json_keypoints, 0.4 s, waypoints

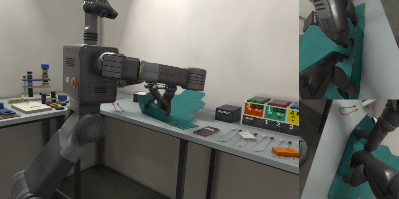R 457 -26 47, 12 -20 -97, 19 97 -17, 36, tips 15 21 124, 21 72 125, 4 73 125, -12 73 122, -28 75 109. L 463 110 35, -12 34 -93, -66 67 33, 96, tips 16 10 122, 21 -104 125, 4 -106 125, -13 -106 122, -28 -104 102. Base. Camera -407 -1064 395, 57 80 -19, 82 -57 5
{"right": {"points": [443.0, -2.4, 163.5, 451.5, -53.2, 51.6, 462.0, 1.2, 41.8], "thumb": [15.3, 21.2, 124.3], "index": [21.1, 72.5, 124.5], "middle": [4.1, 72.6, 125.5], "ring": [-12.4, 73.2, 121.7], "little": [-27.5, 74.9, 108.9]}, "left": {"points": [477.3, 68.9, 147.0, 424.2, 148.9, 54.5, 501.1, 71.1, 15.9], "thumb": [16.3, 9.6, 122.3], "index": [21.0, -104.2, 124.8], "middle": [4.2, -106.2, 124.9], "ring": [-12.7, -106.5, 121.9], "little": [-27.7, -104.1, 102.3]}, "base": [0.0, 0.0, 0.000]}

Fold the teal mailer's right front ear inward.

{"right": {"points": [469.1, -42.3, 158.9, 470.9, -96.1, 48.0, 493.2, -44.4, 38.0], "thumb": [15.4, 21.2, 124.3], "index": [21.1, 73.5, 125.5], "middle": [4.1, 72.8, 125.5], "ring": [-12.4, 73.1, 121.7], "little": [-27.5, 75.6, 108.9]}, "left": {"points": [479.6, 69.4, 135.6, 423.5, 151.3, 46.7, 498.8, 74.2, 3.9], "thumb": [12.6, 7.2, 122.7], "index": [21.1, -105.9, 124.8], "middle": [4.3, -117.2, 123.9], "ring": [-12.7, -105.9, 121.7], "little": [-27.6, -104.3, 102.3]}, "base": [-0.2, 0.0, 0.000]}
